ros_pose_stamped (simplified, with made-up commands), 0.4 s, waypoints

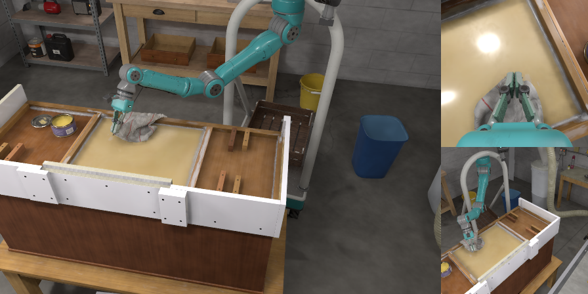R 1015 -536 1042, 57 -12 -81, -21 -98 0, 1. Camera 2028 219 2016, -72 -22 -66, -31 95 2
pose: {position: {x: 1.0154, y: -0.5359, z: 1.0425}, orientation: {x: 0.946, y: -0.101, z: 0.306, w: 0.032}}
gripper: {position: 0.0014}

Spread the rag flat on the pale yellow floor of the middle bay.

pose: {position: {x: 1.0154, y: -0.5357, z: 1.0429}, orientation: {x: 0.946, y: -0.101, z: 0.306, w: 0.032}}
gripper: {position: 0.0000}
